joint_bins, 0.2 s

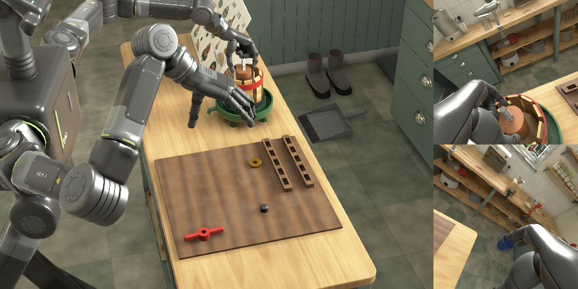R joints 111 44 -63 101 -102 104 -134, 457 -204 514, 7 -6 -100, 99 9 7, 96, tips 15 -12 123, 21 106 124, 4 106 125, -13 107 122, -28 104 102. L joints 65 82 -71 83 86 -44 27, 495 537 181, 9 -25 -96, -94 -35 0, 36, tips 15 -11 124, 15 -82 125, 6 -44 73, -10 -41 63, -22 -40 56. Torso joints 382. Base. Camera 524 -1361 1357, -5 79 -62, 100 4 -4

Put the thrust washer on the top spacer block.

128 128 128 128 128 128 128 255 128 128 128 128 128 128 128 128 128 128 128 128 128 128 128 134 129 133 129 128 117 128 97 128 128 128 128 128 128 128 128 128 128 128 130 128 128 128 128 128 128 128
